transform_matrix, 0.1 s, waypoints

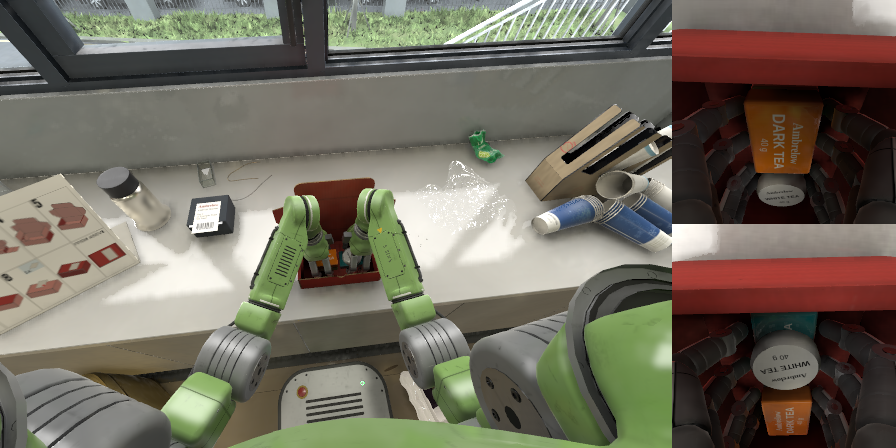R 452 -105 22, 0 16 -99, -100 1 0, 62, tips 18 -39 146, 18 39 147, -18 40 147, -18 -39 147. L 452 -15 22, -1 -16 -99, 100 -1 0, 62, tips 18 39 146, 18 -39 146, -18 -39 146, -18 39 146. Base. Head -7 56. Camera 103 -9 742, 55 -7 -83, -13 -99 0
right matrix: -0.010 -1.000 0.002 0.452 -0.987 0.010 0.159 -0.105 -0.159 0.000 -0.987 0.022; gripper: 0.062; thumb: 0.018 -0.039 0.146; index: 0.018 0.039 0.147; middle: -0.018 0.040 0.147; ring: -0.018 -0.039 0.147
left matrix: 0.008 1.000 -0.006 0.452 0.987 -0.009 -0.159 -0.015 -0.159 -0.005 -0.987 0.022; gripper: 0.062; thumb: 0.018 0.039 0.146; index: 0.018 -0.039 0.146; middle: -0.018 -0.039 0.146; ring: -0.018 0.039 0.146
base: 0.000 0.000 0.000
head: -0.126 0.979

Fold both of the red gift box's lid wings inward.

right matrix: -0.010 -1.000 0.000 0.452 -0.988 0.010 0.156 -0.105 -0.156 0.002 -0.988 0.040; gripper: 0.063; index: 0.018 0.040 0.147; middle: -0.018 0.039 0.147
left matrix: 0.008 1.000 -0.006 0.452 0.987 -0.009 -0.159 -0.015 -0.159 -0.005 -0.987 0.039; index: 0.018 -0.040 0.146; middle: -0.018 -0.040 0.146
head: -0.137 0.979
